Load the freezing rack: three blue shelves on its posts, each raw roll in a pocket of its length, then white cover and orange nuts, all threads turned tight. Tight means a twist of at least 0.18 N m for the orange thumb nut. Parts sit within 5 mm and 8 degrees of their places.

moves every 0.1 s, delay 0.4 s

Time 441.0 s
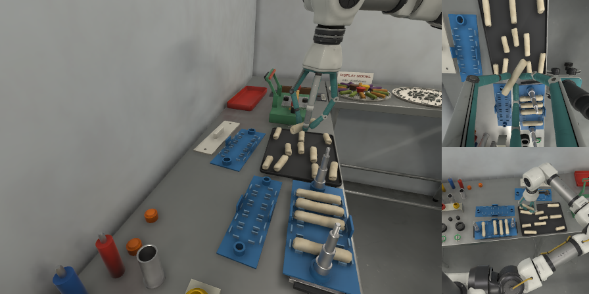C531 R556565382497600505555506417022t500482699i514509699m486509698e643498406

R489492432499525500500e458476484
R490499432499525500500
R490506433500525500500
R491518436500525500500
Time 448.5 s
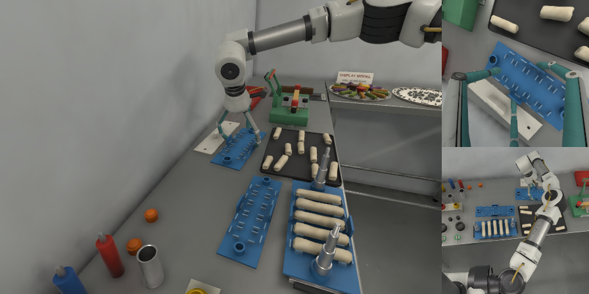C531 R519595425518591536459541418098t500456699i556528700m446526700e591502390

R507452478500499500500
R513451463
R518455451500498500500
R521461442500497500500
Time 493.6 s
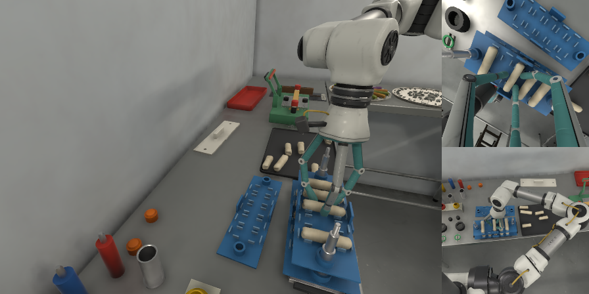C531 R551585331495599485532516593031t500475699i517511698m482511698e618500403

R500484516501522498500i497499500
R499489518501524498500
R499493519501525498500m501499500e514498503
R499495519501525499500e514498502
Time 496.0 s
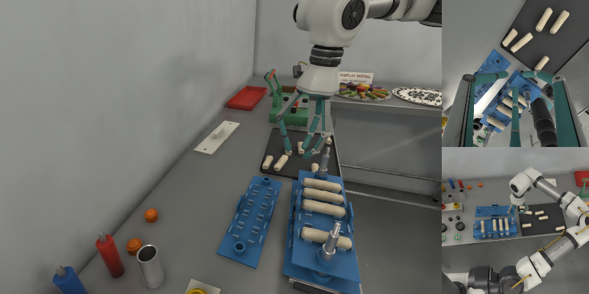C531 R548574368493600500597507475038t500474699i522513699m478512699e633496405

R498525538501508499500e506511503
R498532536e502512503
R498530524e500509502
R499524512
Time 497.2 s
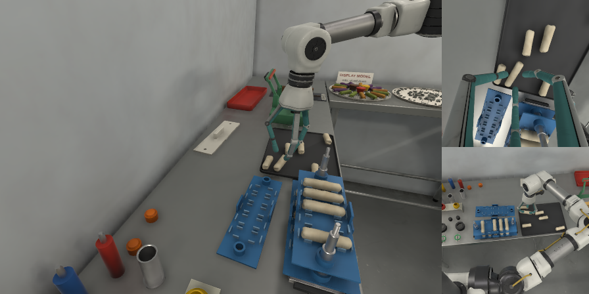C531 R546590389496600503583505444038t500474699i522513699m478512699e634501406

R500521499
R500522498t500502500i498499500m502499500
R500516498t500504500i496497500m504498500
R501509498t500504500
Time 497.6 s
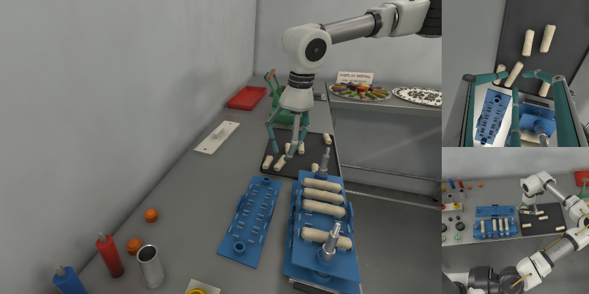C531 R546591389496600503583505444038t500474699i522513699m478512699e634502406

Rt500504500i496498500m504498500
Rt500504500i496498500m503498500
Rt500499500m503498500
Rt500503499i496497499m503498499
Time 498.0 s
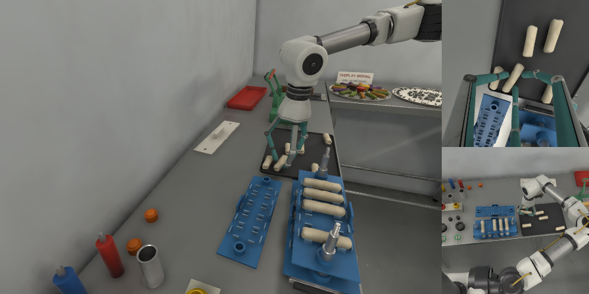C531 R546599389496600503583505444032t500477699i519511699m481511699e633504407

R500494499t500505498i496497498m504497498
R500486499t500507498i496497498m504497498
R500471497t500505499i496497498m504497499
R501458492
R501449481500501500500e503484497
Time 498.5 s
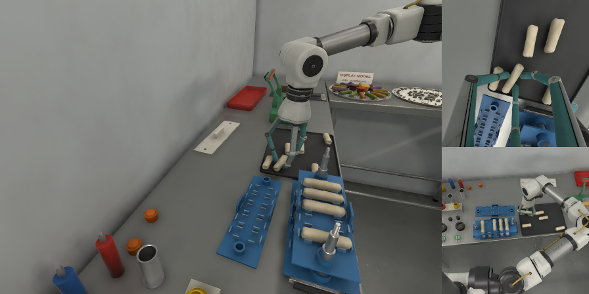C531 R546599389496600503583505444026t500478699i515509700m484510699e633504407

R501447469499502500500e499480496
R500452460500508500500
R501460456500514500500
R500469456500520500500
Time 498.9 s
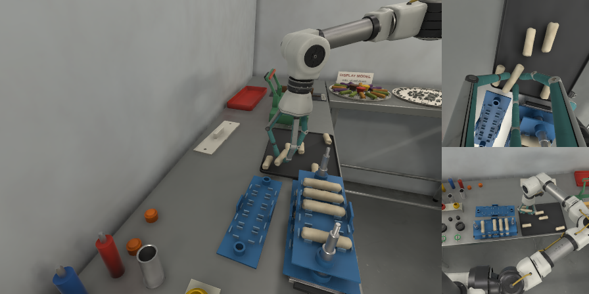C531 R546592388496600503583505444022t500480699i513509698m486509698e634503406

R501475457499522499500
R500478458499524499500
R500480458499524499500
R500481458500524500500t500504499i499497500
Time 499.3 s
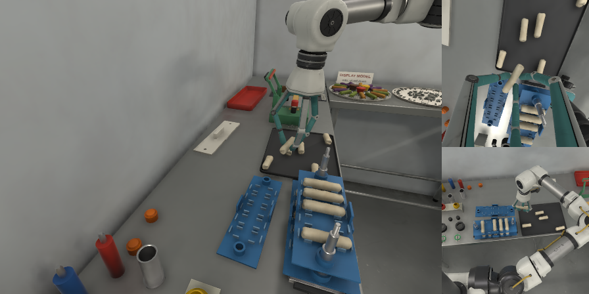C531 R546576377495600503578506438021t500481699i513509698m486509698e633495405

R501481457500524500500e481482490
R501482457500524500500e480480488
R501484457500524500500i496497499
R500487456500524500500
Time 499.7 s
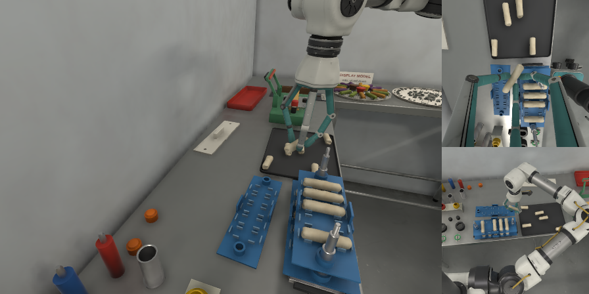C531 R547568364497600504560505420021t500481699i513509698m487509698e627490402

R500490456499524500500
R500493455499524500500
R500497455499524500500
R501504456500524500500e474486482
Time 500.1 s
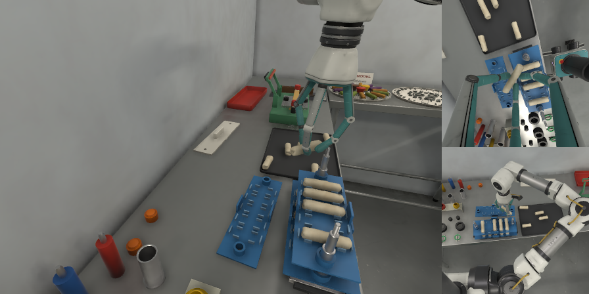C531 R547563350498600505535505407021t500481699i513508699m487509698e620483398

R501512458500525500500
R500521464500525500500
R500530470499524500500
R500539479499519500500
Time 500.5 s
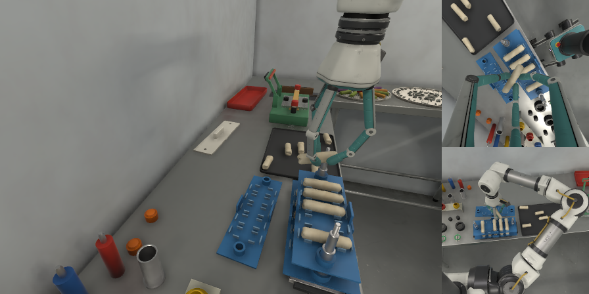C531 R547560335499600505508505400021t500481699i512508699m487509698e611478393

R501543486499514500500
R501537492500508500500
R501526496
R501514498
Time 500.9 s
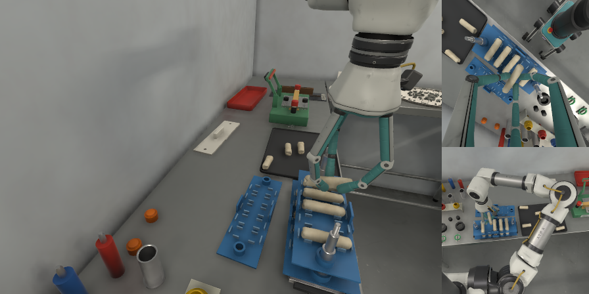C531 R547566323501600505480505402020t500481699i512508699m487509698e602474386

Ri499497499
hold
hold
hold
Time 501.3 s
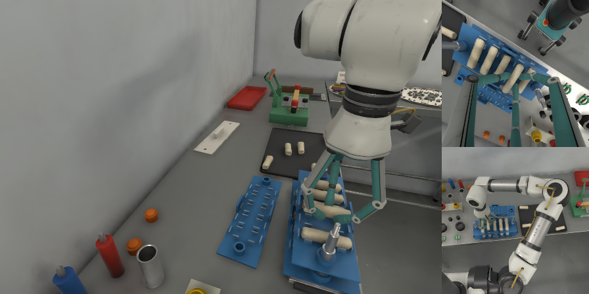C531 R548580319502600505468505406020t500481699i512508699m487509698e595479384

R501503499
R501506499
R501510499
R501510498t500503499i498498499
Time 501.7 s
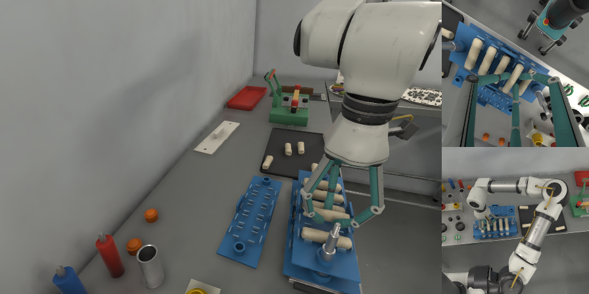C531 R548581320502600505468505406021t500481699i512508698m487509698e595479385

R501508498t500501500i499499500m501499500e499502501
R500505498t500499500i501500500m499500500
Rt500499500i502501500m499501500
R500500498t500498500i503501500m498501500
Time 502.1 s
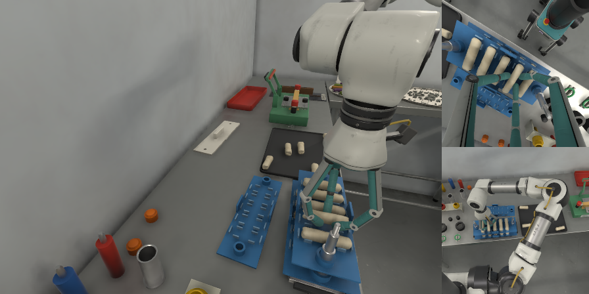C531 R548583320502600504468505405021t500481699i512508698m487509698e594480385

R500495499t500498500i504502501m497502500
R500490499
R499482500t500493500i511505501m492504500
R497478503t500487500i515507500m487507500
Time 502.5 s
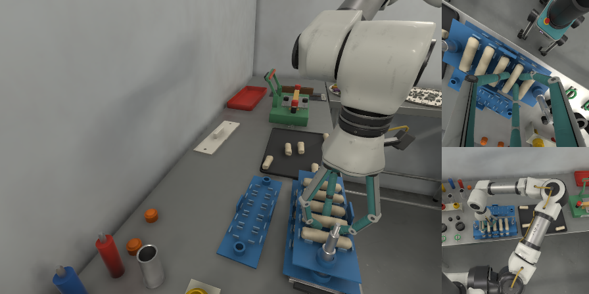C531 R548585319502600505468505405023t500479699i513509698m486509698e593481384

R492476509501500500500t500483500i517509500m484509501
R487477515501501500500t500483500i516509500m483509501
R479480523502502500500t500483500i515509500m484509500
R473484529502502499500t500483500i515509500m484508500
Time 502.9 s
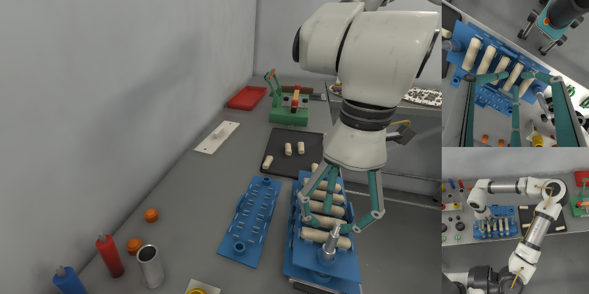C531 R548582320502600505468505405037t500473699i521513699m480513699e594480384

R468490535503502499500t500488500i512507500m488507500
R466496537503503499500m493504500e496505500
R466503538504503499500t500499500i503501500e492506498
R467509537504503499500
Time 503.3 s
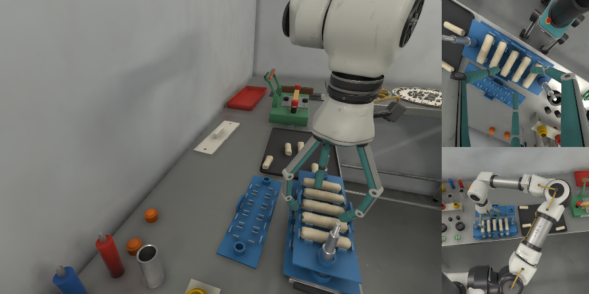C531 R543575325502600506467506406085t500450699i541524699m459524699e597478385

R470517533504503499500
R475523528
R481526520503502500500
R487527513
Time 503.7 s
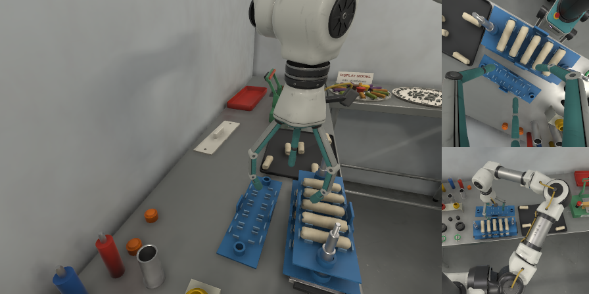C531 R530575339504599509464510407105t500441699i551529699m449529699e595480385

R492522507502501500500
R496518503
hold
R501504499
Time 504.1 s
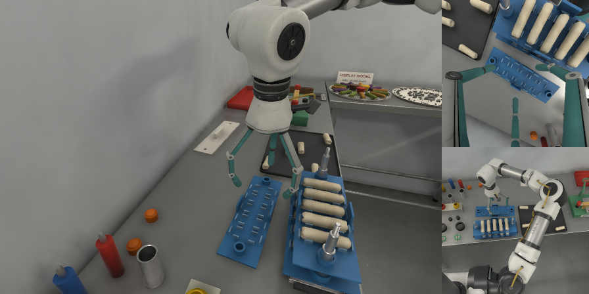C531 R523582347505599511461513409105t500441699i551529699m449529699e592484384

R501500499
hold
hold
R501503499
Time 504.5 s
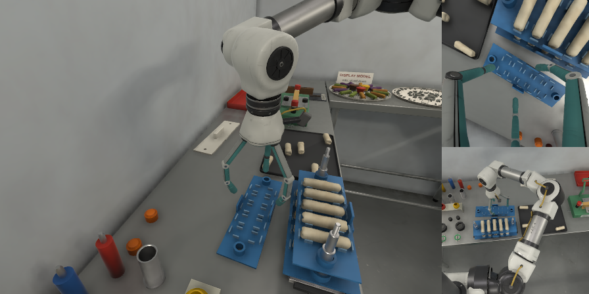C531 R521588349506599513461514409105t500441699i551529699m449529699e589487384

R501509499
R501517499
R500522499t500503500i497498500m503498500
R500520498t500509500i492496500m507495500
R500515498t500512500i489494500m511494500
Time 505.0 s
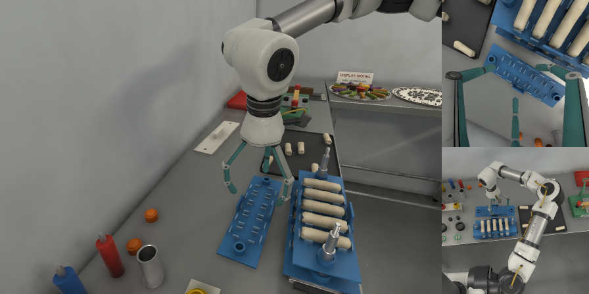C531 R521588349505599513461514409105t500441699i551529699m449529699e589487384

R500507498t500512500i489494500m511494500
Rt500512500i500501500m500501500
Rt500512500
R501501500t500501500i496500500m504500500
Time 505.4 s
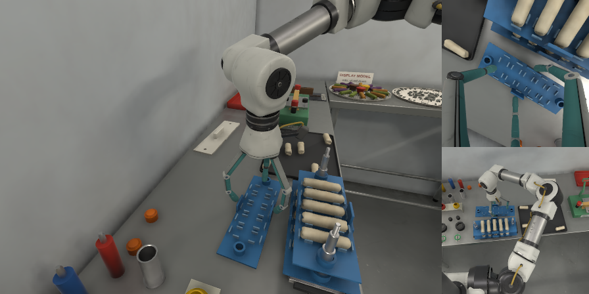C531 R521595349506599513461514409093t500448699i546527699m454526699e588491384

Rt500501499i489495499m511495499
Rt500504499i484491499m516492499
Rt500506499i484492499m516492499
Rt500504499
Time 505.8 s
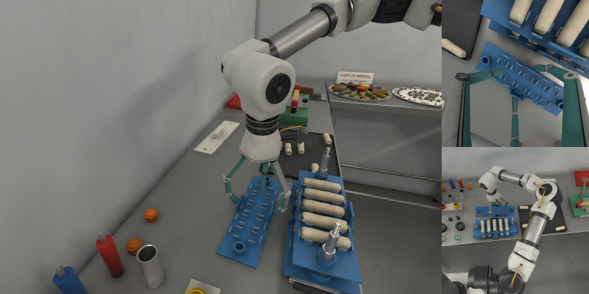C531 R521597349506599513461514409083t500463699i547526699m454526699e587492384

hold
R501497498
R501493498
R500485498
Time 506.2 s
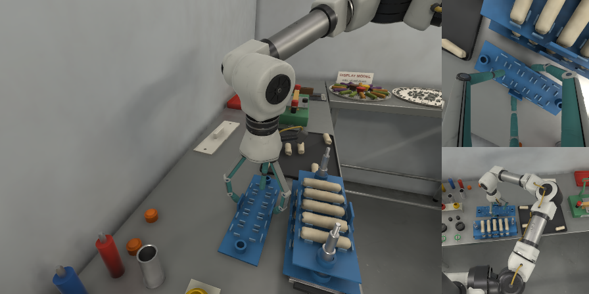C531 R521597349506599513461514409076t500466698i545521699m455521699e587492384

R500474499e506488499
R501459498e509480499
R504446497500499500500
R510437494500498500500
R516434492499497500500
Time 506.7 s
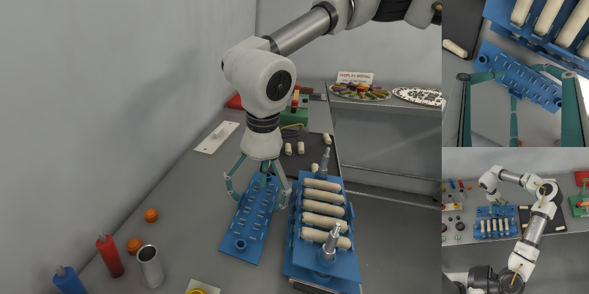C531 R521595349506599513461514409075t500467698i545520699m455520699e588491384

R526437488499497500500
R536443482499497500500
R547455477499497500500e534477507
R554467473499497500500
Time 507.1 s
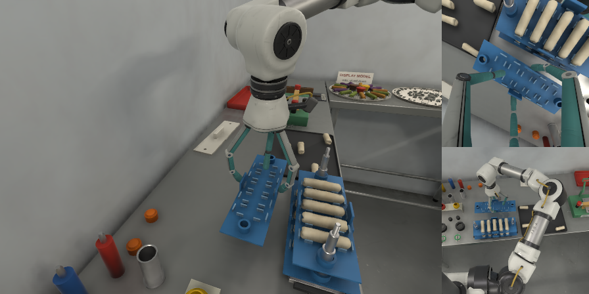C531 R523578348505599513462514408075t500467698i545520699m455520699e591483384

R555481473499497500500
R551491475
R538500482
R524505488
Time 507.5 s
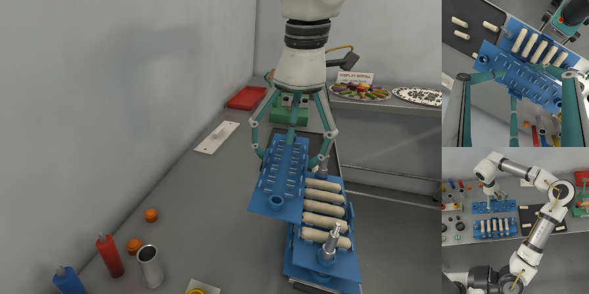C531 R535560343504599512465512407075t500467698i545520699m455520699e601474386

R512505493
hold
hold
hold
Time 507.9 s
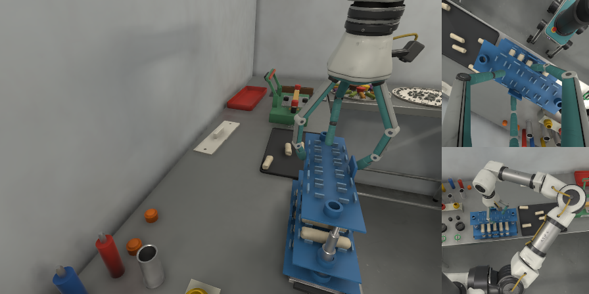C531 R551557336503599511468511406075t500467698i545520699m455520699e611471389

hold
hold
hold
hold
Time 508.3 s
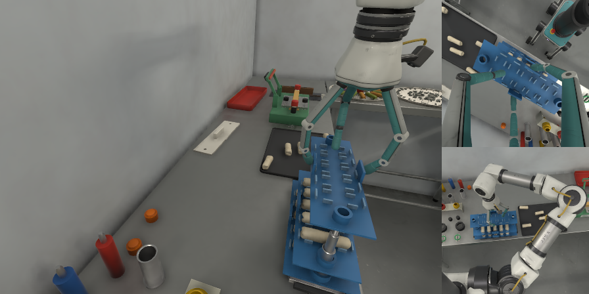C531 R553558335504599511467511406075t500467698i545520699m455520699e611471389

R500500499
R500502499500499501500
R500503498
R500504498
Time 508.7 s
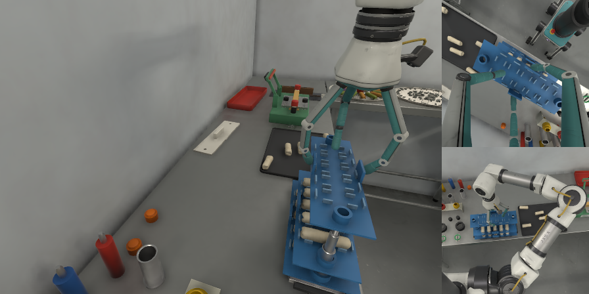C531 R553558335504599511467511406075t500467698i545520699m455520699e611471389

R500505498
R500506499
R500506499
R501506499
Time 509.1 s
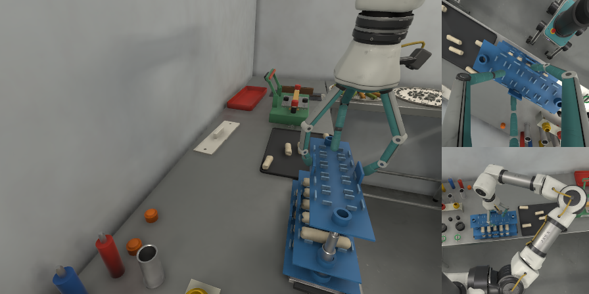C531 R552559335503599511468511406075t500467698i545520699m455520699e611472390

R501506498
R501506498
R500506498
R500506499
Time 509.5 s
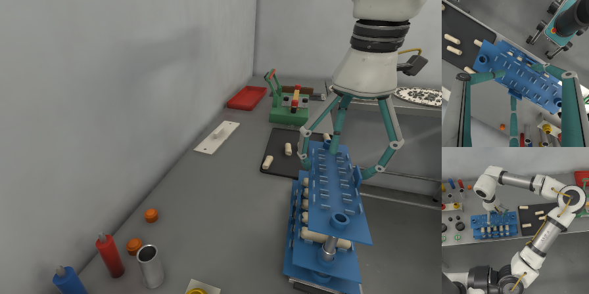C531 R552562335503599511468511406075t500467698i545520699m455520699e611472390

R500506499
R501506499
R501506498
R501506498
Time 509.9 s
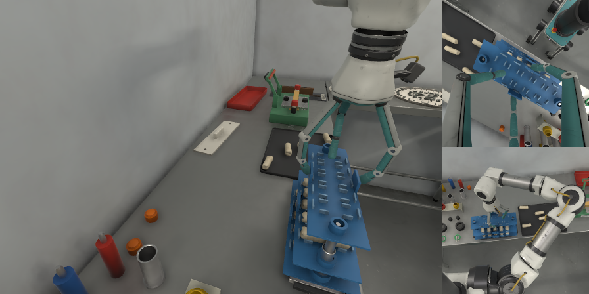C531 R552564335503599511468511406075t500467698i545520699m455520699e610473390

R500506498
R500506499
R500505499
R501506499
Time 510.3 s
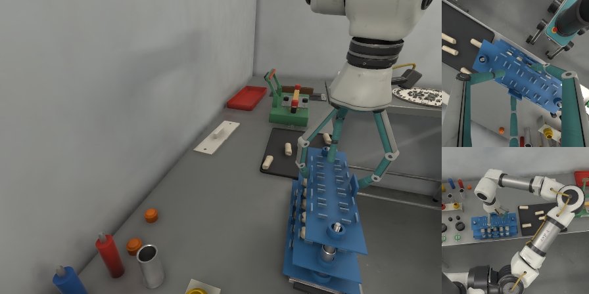C531 R552567335503599511468511406075t500467698i545520699m455520699e609474390

R501506499
R501506499
R500506499
R500506498e500501501
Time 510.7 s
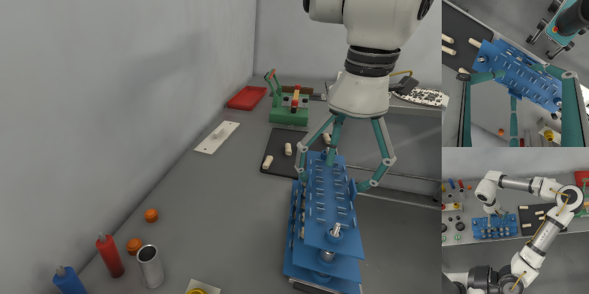C531 R552569335503599511468511406075t500467698i545520699m455520699e608475390

R500506498
R500506498
R501505499
R501505499
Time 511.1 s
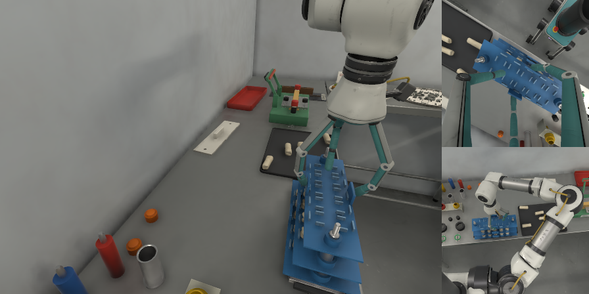C531 R552572335503599511468511406075t500467698i545520699m455520699e608477391

R501503499
hold
hold
hold
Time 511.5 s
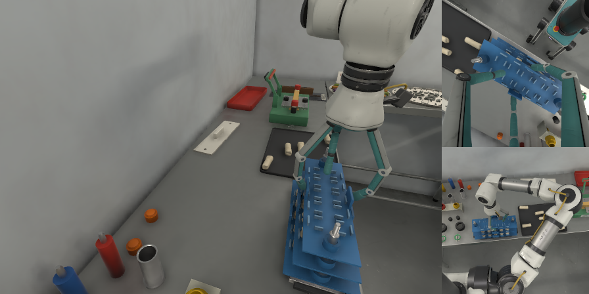C531 R552574335503599511468511406075t500467698i545520699m455520699e607477390

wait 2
Rt500495501i488499499m512499499
R501500499t500485502i497504500m503504500
Rt500477501i504508500m496508500
Rt500481500i505509500m495509500
Rt500490500i506507500m495508500
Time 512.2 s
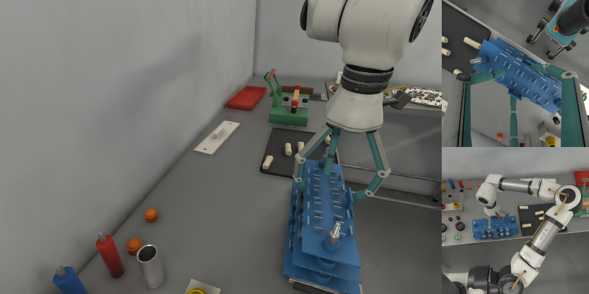C531 R552575335503599511468511406075t500467698i545520699m455520699e607477391

R500499499i503502500m497503500
Rm499500500
hold
hold
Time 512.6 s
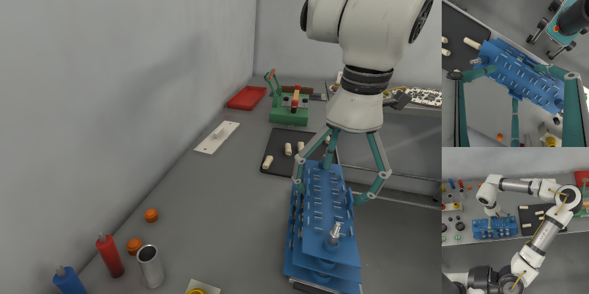C531 R552575335503599511468511406101t500443699i549529699m451528699e607477391

R500492498
R500485499t500503500i497498500m503499500
R499472505t500509500i492496500m507496500
R497464514t500512500i489494500m511494500
R492464530500498500500t500512500i489494500m510494500
R488471542500495500500t500512500i490494500m510494500
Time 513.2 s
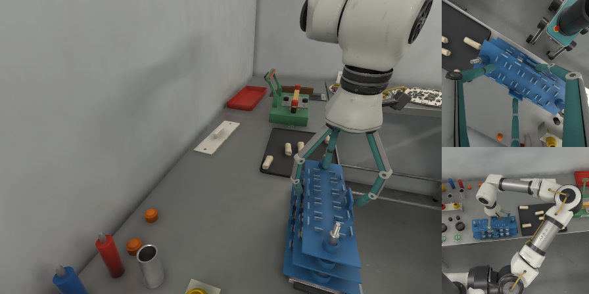C531 R552575335503599511468511406105t500442699i551530699m449529699e607477391

R487483546501489500500t500512500i490494500m510494500
R489491542501483500500t500512500i490494500m510494500e519509510
R491496535502478500500t500512500i490494500m510494500
R492498532502475500500t500505500i491495500m509494500
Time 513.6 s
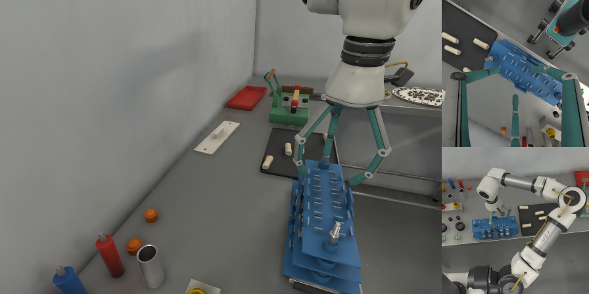C531 R551565339503599511469511406080t500454699i540524699m459524699e612475392

R492500530502474500500t500504500i496497500m504497500
R492501530501475500500t500501500i499499500m501500500
R492503529501475500500t500506499i495497499m505497499
R492504530501475501500t500501500i499499500m502499500
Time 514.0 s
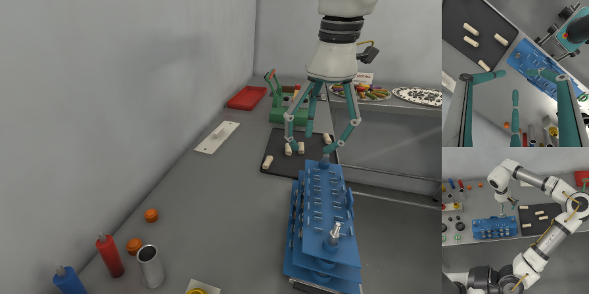C531 R546561354501599511484511402050t500470699i528516699m472516699e619478396

R493506529501475501500t500503499i496498499m505498499
R493507529501475501500t500498501i501501501m499501501e513512507
R493510528502475500500
R493513527502474500500
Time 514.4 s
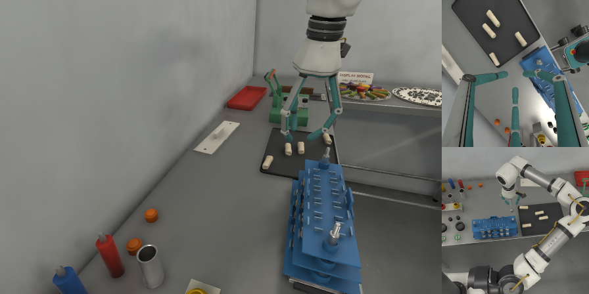C531 R543561365498599512513512402039t500475699i523513699m477513699e623482398

R494516526502474501500m499500500
R495519524501475501500
R495521521501475501500
R495524518501475500500
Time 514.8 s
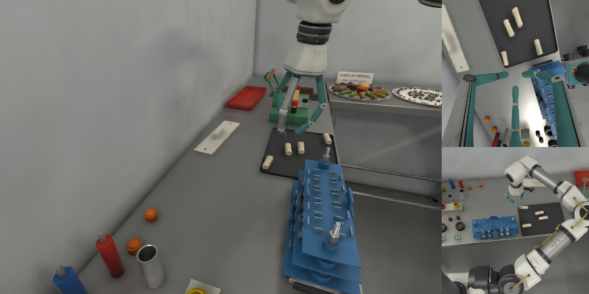C531 R540564375494599511541513410037t500475700i521512700m479512700e626485401

R496526515501475500500
R497528513501475500500
R499533509501477501500e505514504
R499536506501481501500e502516504
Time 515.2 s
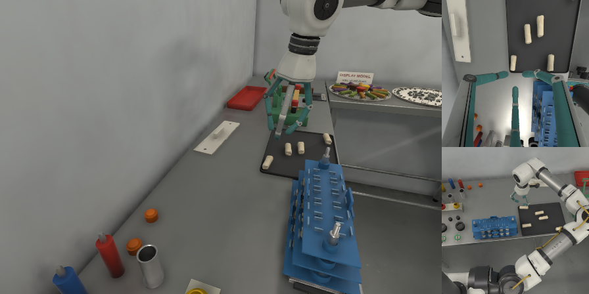C531 R538570383490599510565514426038t500475700i522513700m478513700e629491403

R500533503501488501500e500512502
R500525501
R500514499
R501506498500499500500
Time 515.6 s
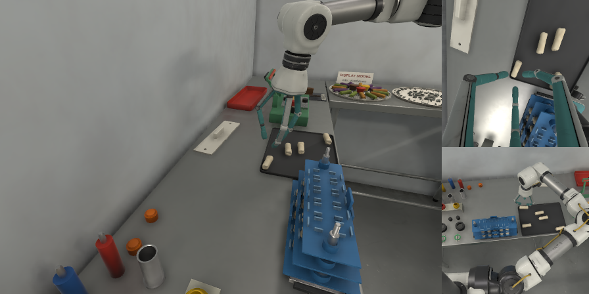C531 R536580388488599507584514448038t500475700i522513700m478513700e630496405

hold
hold
hold
R500502499
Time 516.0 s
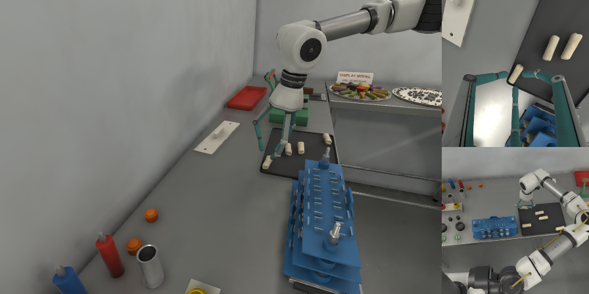C531 R536590389486599507589515457038t500475700i522513700m478513700e630499405

R500507499
R500515499
R500520499
R501520499
R501515498
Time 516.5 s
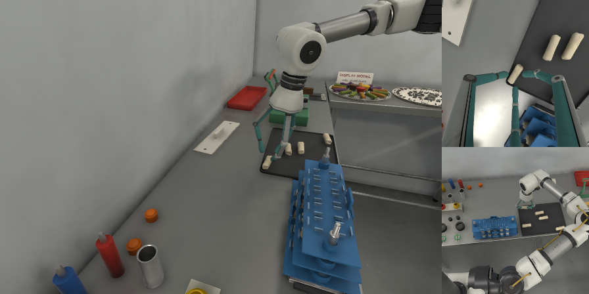C531 R536591389486599506589515457038t500475700i522513700m478513700e630499405

R500508498
hold
hold
Rt500504500i497498500m503499500
